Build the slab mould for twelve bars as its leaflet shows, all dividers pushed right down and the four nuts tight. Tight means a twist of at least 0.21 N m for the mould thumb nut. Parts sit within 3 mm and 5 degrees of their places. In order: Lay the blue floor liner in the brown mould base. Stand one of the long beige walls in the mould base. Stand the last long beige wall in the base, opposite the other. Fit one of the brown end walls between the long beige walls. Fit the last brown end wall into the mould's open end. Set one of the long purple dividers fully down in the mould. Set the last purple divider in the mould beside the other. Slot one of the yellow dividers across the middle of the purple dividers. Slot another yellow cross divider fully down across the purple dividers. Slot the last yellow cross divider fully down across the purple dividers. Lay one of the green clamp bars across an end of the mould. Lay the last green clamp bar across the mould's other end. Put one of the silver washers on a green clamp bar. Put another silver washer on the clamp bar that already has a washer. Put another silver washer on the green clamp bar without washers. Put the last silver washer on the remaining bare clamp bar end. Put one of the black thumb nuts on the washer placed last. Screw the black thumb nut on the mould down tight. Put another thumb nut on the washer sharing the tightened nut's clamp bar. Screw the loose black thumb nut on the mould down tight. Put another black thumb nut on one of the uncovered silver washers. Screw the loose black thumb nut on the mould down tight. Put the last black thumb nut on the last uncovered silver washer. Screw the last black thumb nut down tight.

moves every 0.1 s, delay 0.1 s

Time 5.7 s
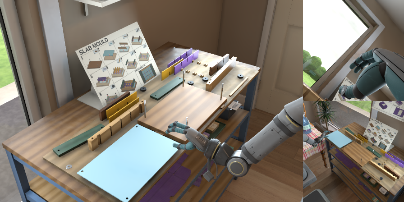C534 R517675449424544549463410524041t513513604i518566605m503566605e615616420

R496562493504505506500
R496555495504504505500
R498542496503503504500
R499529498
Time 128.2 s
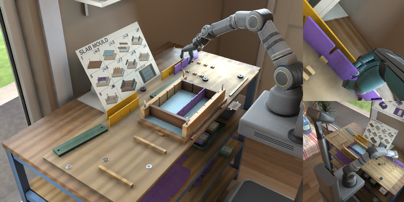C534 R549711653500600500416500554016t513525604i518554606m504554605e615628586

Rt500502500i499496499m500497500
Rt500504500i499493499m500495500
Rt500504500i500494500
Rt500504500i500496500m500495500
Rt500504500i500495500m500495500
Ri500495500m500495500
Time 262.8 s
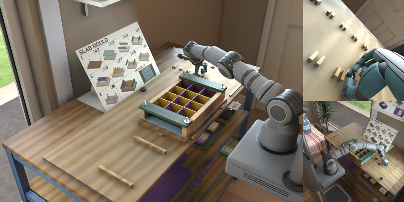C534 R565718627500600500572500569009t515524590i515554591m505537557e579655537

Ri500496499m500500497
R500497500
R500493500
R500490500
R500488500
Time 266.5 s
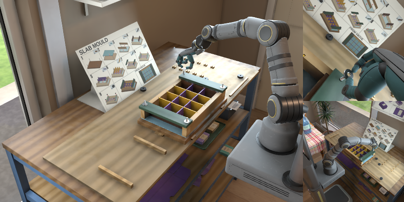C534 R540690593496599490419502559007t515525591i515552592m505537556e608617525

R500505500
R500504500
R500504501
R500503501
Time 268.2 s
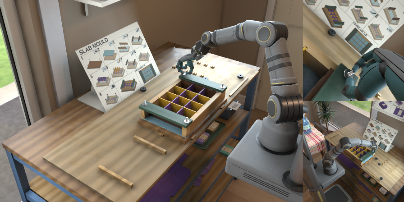C534 R540696593496599490419502559008t515524591i515552592m505537556e608619527

hold
Rt500501499i500499499
Rt501500500i500499500
Rt500499500i500501500
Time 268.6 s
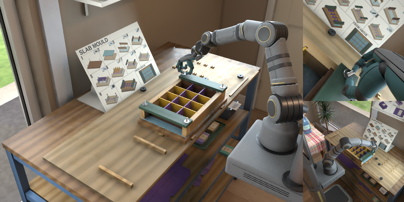C534 R540696593496599490419502559008t515524591i515552592m505537556e608619527

Rt500498500i500502500
Rt499497500i500503500
Rt499494500i499507500m500500502
Rt499496500m500500504
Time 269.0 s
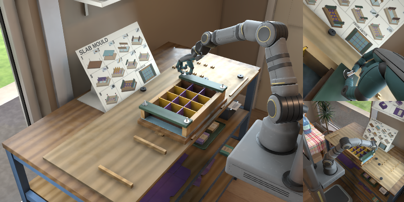C534 R540696593496599490419502559011t515522591i515554592m505537556e608619527

Rm500500505
hold
hold
Rm500500501
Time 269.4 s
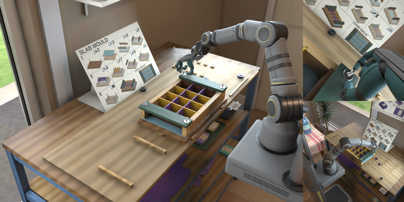C534 R540696593496599490419502559017t514519591i514560592m505537561e608619527

hold
R500495500
R500487500
R500479500
R500475501
R500479500
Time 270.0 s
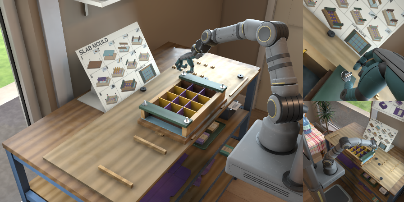C534 R540691593496599490419502559017t514519591i514560592m505537562e608617525

R500487501
R500494500
hold
hold
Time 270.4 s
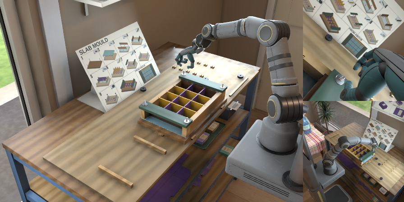C534 R540687593496599491419502559017t514519591i514560592m505537562e608617524

hold
Rt500500501i499501501m500500501
Rt500496507i500507508m499500510
Rt500485513i501518513m499512530
Rt501476512i504525511m499531540
Rt501475506m501549532
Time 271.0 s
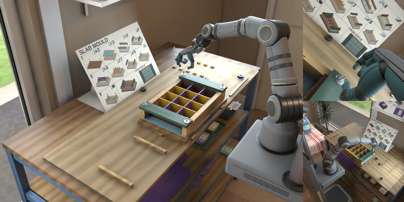C534 R540687593496599490419502559033t514510600i514573603m504540582e608617524

Rt499484500i505511499m501538515
Rm501525502
Rt498497499m500512499
Ri501503499m500507500
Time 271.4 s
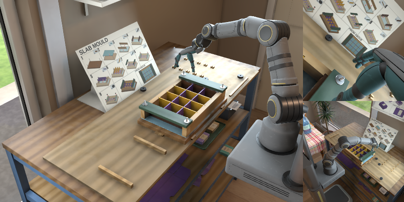C534 R540687593496599490419502559081t514491603i519586605m505584605e608617524

hold
hold
hold
hold
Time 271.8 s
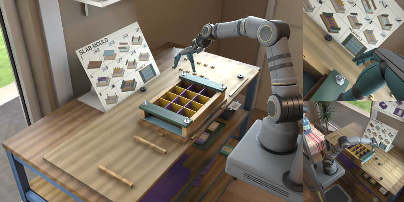C534 R540687593496599490419502559081t512489603i520588605m505590605e608617524

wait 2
R503501504501498500500t500508502i500497501m500497500
R507502508502496499500t500514502i500491501m500492500
R514505516504492498500t500516501i500488500m500488500
R519508521505488498500t500512500m500488500
R522513524506487498500t500509499m500488500
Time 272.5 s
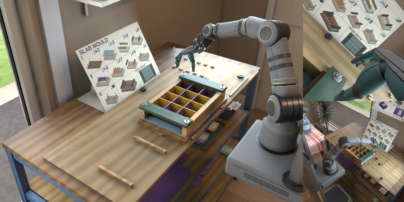C534 R542688596498600493416502554063t513503605i520577607m505580605e610618527

R520520522506487498500t500505500i500495499m500488500
R515528516505491499500t500506500m500493500
R509534510503494499500i500494500m500495500
R504535505i500495500m500497500
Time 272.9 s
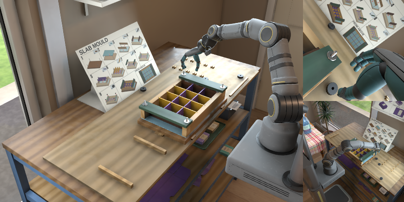C534 R549695603500600499409501542047t513510605i520571605m505568605e613623533

R501532502501499500500t500499500i500499500m500499500
R500525500t501508499i500496500m500495499
R500517500t500501500i500498500m500499500
R500510500t500508499i500495500m500496499
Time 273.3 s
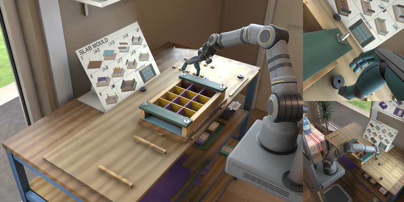C534 R549705604500600500409500541039t513514604i520567605m505565605e614627536

Rt500497500i500499500m500501500
hold
hold
hold
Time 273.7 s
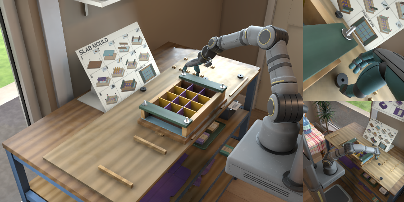C534 R549707604500600500409500541038t513514604i520565605m505565605e614627537

R500499500
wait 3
R500499500
hold
hold
R500501500
R500504500
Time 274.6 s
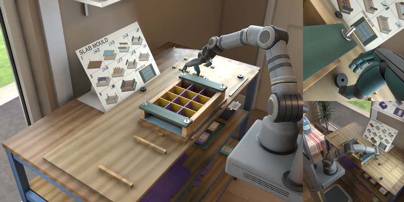C534 R550707604500600500409500541040t513513604i520565605m505565605e614627536

R500510500
R500514500
R500516499
R500514500
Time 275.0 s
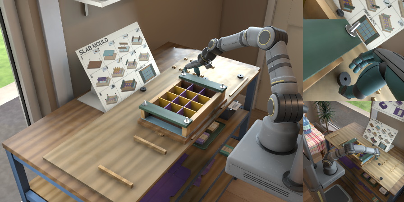C534 R550711604500600500409500541040t513513604i520565605m505565605e614629538

R500509500
hold
hold
hold
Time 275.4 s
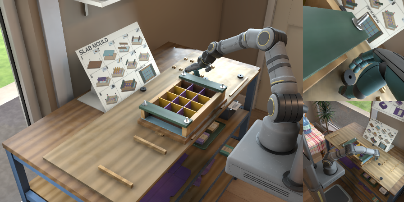C534 R550713604500600500409500541040t513513604i520565605m505565605e614630539

Rt500503500i500497500m500498500
Rt500505500i500495500m500496500
Rm500496500
Rt500504500i500495500m500496500
Rt500504500i500495500m500496500
Ri500495500m500496500
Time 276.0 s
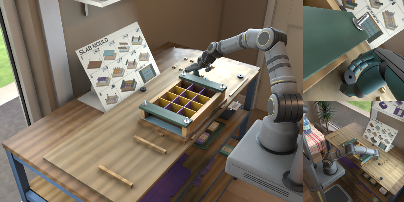C534 R550713604500600500409500541030t513518604i520560605m505560605e614630539

Rt500503500i500495500m500496500
Rt500499500i500499500m500496500
Rm500496500
Rt500501500i500498500m501500500
